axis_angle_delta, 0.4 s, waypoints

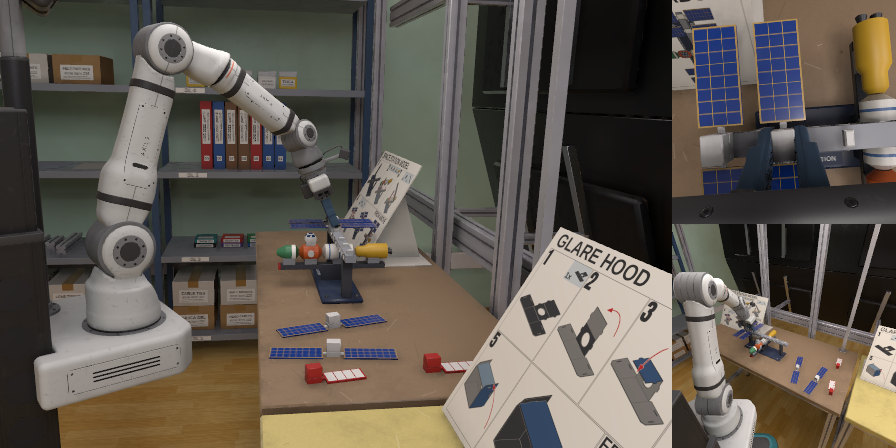R 568 -42 131, 34 -19 -92, -49 -87 0, 17. Base. Camera -297 -1170 429, 60 77 -21, 79 -61 2

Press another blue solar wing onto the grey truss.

position: 0.0 0.0 0.0; rotation: -0.27 -0.50 -0.82 0.7; gripper: 3.4
base: -0.1 0.0 0.0
